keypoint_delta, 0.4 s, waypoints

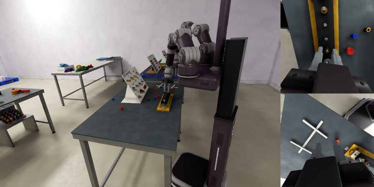R 347 399 1512, 0 100 0, 37 0 -93, 34. L 212 478 1246, -12 98 -18, -84 0 54, 27. Base. Camera 569, -3 36 93, 100 7 0

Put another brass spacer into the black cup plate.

R439548458482501489517501511 L460464456508502511508502511 B500500500
